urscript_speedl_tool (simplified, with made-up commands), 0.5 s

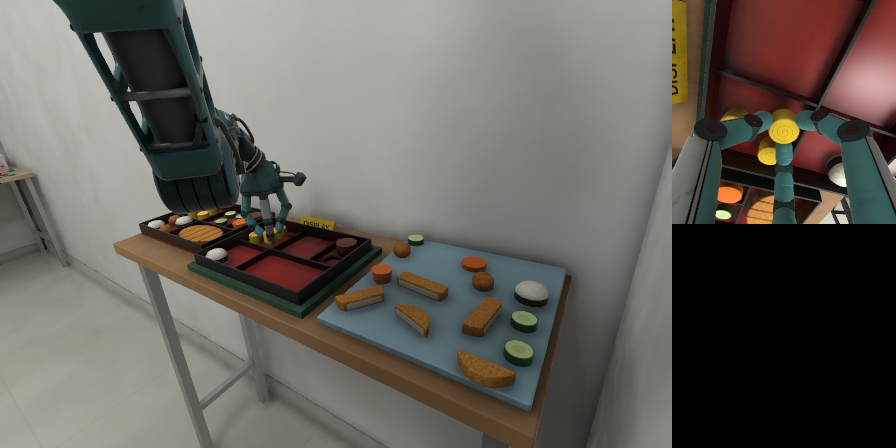R -176 301 723, 1 100 0, -73 0 -69, 28, tips 0 -22 152, 19 11 153, -19 11 152. Base. Camera 345, -3 38 92, 100 9 0

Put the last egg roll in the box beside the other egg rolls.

speedl(in_tool([0.002, 0.001, 0.022, 0.00, 0.01, 0.00]), a=5)
rq_move(201)
set_thumb([0.000, -0.012, 0.003])
set_index([0.010, 0.009, 0.003])
set_middle([-0.012, 0.008, 0.004])
set_base([0.000, 0.000, 0.000])
